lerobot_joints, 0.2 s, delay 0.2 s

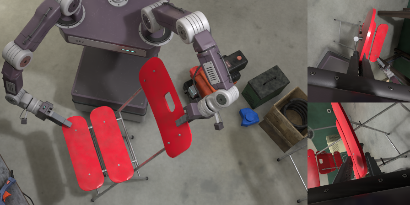R joints 29 100 67 72 73 -79, 441 -124 442, 23 91 -35, -5 -35 -94, 34. L joints 40 38 79 29 77 -25, 440 350 746, 16 -47 -87, 38 -78 50, 5. Torso joints 386. Camera 1014 255 2289, -38 -1 -92, -18 98 6
{"right_j1.pos": 28.6, "right_j2.pos": 99.7, "right_j3.pos": 67.4, "right_j4.pos": 71.5, "right_j5.pos": 73.2, "right_j6.pos": -79.1, "right_grip.pos": 31, "left_j1.pos": 40.3, "left_j2.pos": 37.8, "left_j3.pos": 79.2, "left_j4.pos": 28.6, "left_j5.pos": 76.5, "left_j6.pos": -25.3, "left_grip.pos": 4, "t1.pos": 386.1}

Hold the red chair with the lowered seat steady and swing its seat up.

{"right_j1.pos": 25.2, "right_j2.pos": 79.4, "right_j3.pos": 93.0, "right_j4.pos": 73.9, "right_j5.pos": 68.3, "right_j6.pos": -96.7, "right_grip.pos": 30, "left_j1.pos": 40.0, "left_j2.pos": 37.7, "left_j3.pos": 79.2, "left_j4.pos": 28.4, "left_j5.pos": 76.4, "left_j6.pos": -24.8, "left_grip.pos": 0, "t1.pos": 386.4}
